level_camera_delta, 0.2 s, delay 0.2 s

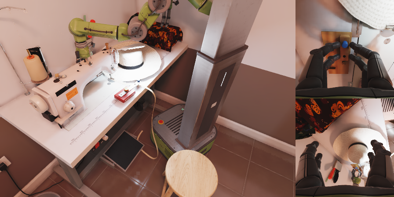R 86 447 1242, -33 94 9, 42 23 -88, 126, tips 18 -74 147, 18 74 147, -18 74 147, -18 -74 147. L -344 639 934, 1 100 0, 84 -1 -54, 22, tips 19 19 147, 18 -19 146, -18 -19 147, -18 19 147. Base. Camera 1455, 2 68 73, 100 -3 0

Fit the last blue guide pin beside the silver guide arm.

R500500500r500500500 L499504500500500500497t500497500i500502500m500503500r500497500 B500500500
